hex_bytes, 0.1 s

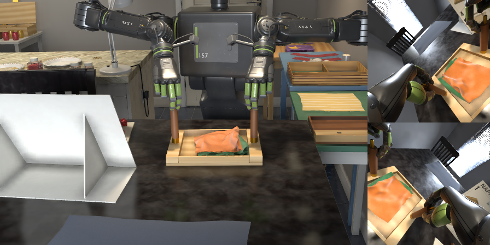R -48 420 1276, 0 100 0, 18 0 -98, 14, tips 15 33 124, 23 61 125, 7 62 125, -9 40 57, -21 41 51. L 186 424 1258, 0 100 -1, 33 1 94, 14, tips 15 -33 124, 24 -61 125, 6 -63 125, -10 -41 57, -22 -41 52. Base. Camera 1482, -2 35 94, 100 4 0

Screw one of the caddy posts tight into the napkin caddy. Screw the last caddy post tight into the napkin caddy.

8008008008028008B1FFF800800800800800800800800800800800800800800800800800800800800800FFF8008008007FA7F1800800800800800800800800800800800800800
